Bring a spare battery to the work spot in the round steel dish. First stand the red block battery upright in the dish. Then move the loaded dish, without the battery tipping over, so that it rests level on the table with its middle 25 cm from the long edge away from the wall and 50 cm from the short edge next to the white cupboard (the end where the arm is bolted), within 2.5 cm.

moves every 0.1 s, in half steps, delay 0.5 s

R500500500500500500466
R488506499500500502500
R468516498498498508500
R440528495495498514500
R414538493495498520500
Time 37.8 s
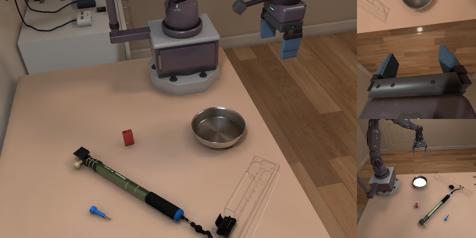C541 R555616438499600498473502596094e513534492

R396546493495498524500
R388550494493496526500
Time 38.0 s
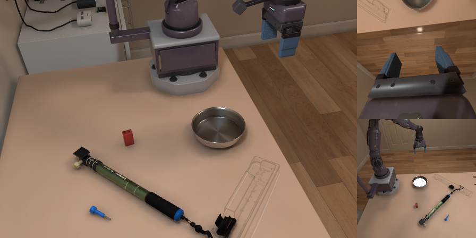C541 R554617438498600498473502596060e513534492

R386552494493496528500
R386552492493496528500
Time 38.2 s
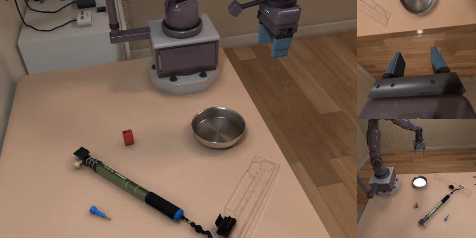C541 R548620438493600496472502596060e512534492

R386552492493496528500
R386552492493496528500
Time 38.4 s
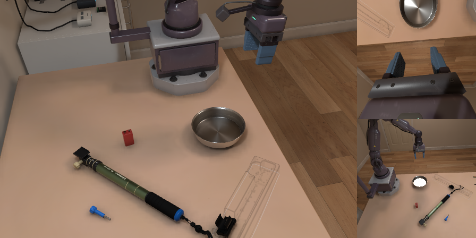C541 R537624437485599494471502596060e511534492

R386552492491496528500
R386552492491496528500
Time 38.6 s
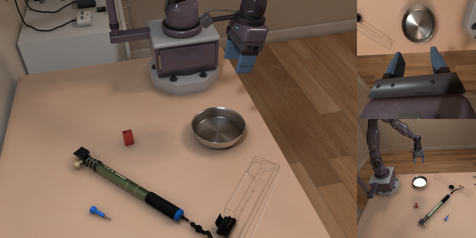C541 R525630436476597491470501595060e511534491

R388552492491496526500
R390552490491496526500e561552437
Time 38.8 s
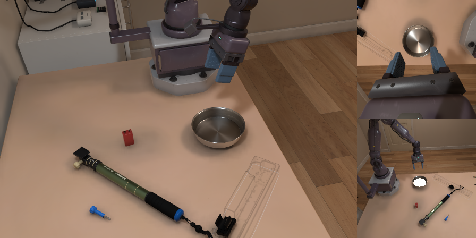C541 R513636435466593488468501595060e511535489

R408544491493498522500e573560442
R438532493495498516500e564556457
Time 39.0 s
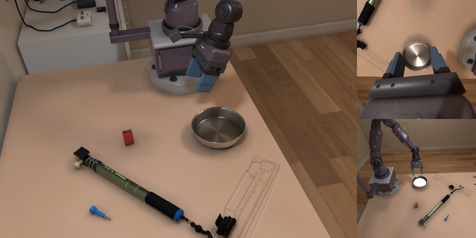C541 R501641434457589484467501594060e513537484

R458524494495498510500
R464520494496498508500
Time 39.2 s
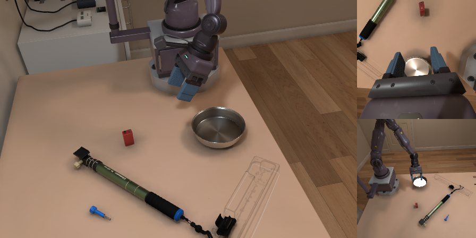C541 R489647433450584481465500594060e516540479

R462518496495500510500
R460522496497500510500e510542464
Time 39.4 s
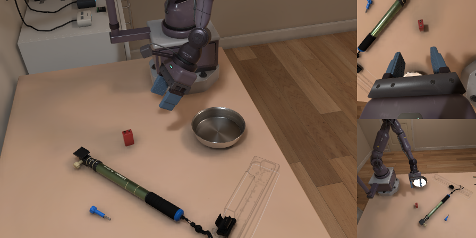C541 R478652432443579478464500593060e524547472

R456530494498498508500e453518449
R458534492496498506500
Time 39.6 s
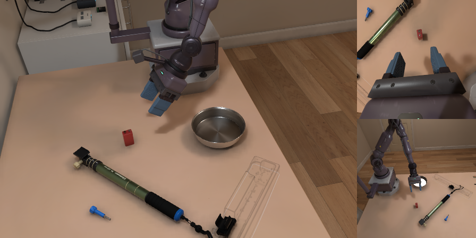C541 R474655432440577477463500593060e529552469

R472528493496498504500
R488516497
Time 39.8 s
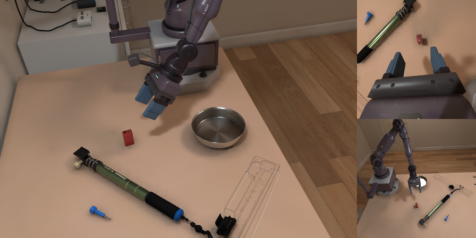C541 R469657431438575476463500593060e536559466

R496506498
hold
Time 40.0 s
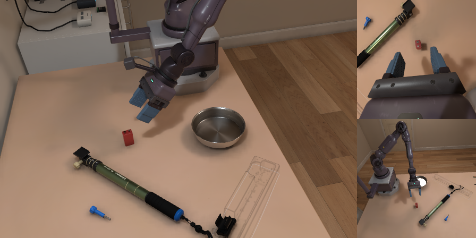C541 R465660431436572475463499593060e532561461

R500500500
hold
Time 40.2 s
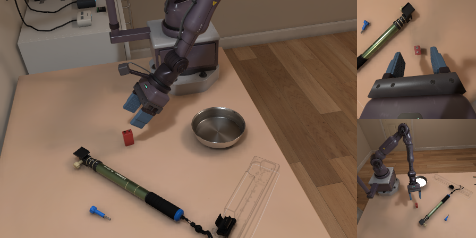C541 R461663430435571474462500593060e526563456

R496506498
R484526493
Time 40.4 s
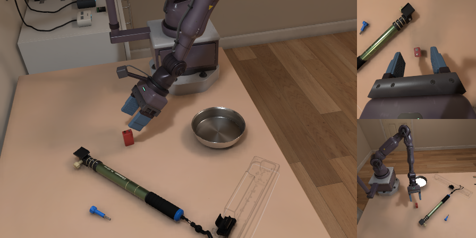C541 R461664430435571473462500593060e525563456

R475544489
R473556487
R477556489
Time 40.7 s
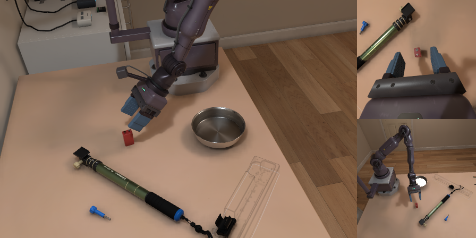C541 R461664430435571473462500593060e525563456

R484544493
R490528497
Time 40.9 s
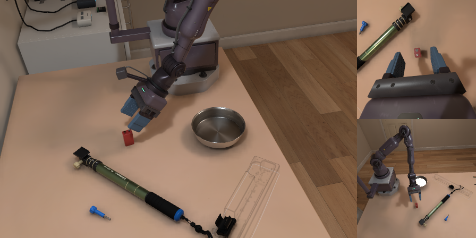C541 R459666429435571473462500593060e523565453

R496514498
hold
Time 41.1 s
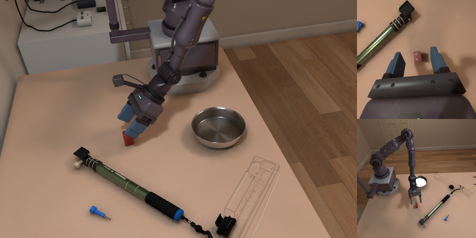C541 R456672428435571473462500593060e519570449

hold
R500498500500498500460
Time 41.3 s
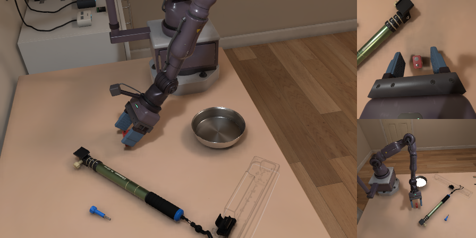C541 R455677427435571473462500593060e516574445

R500498500500498500460
R500500500500500500460
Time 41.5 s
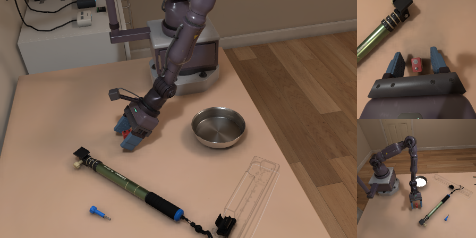C541 R454679427435571473462500593060e515576444

R500500500500502500472
hold
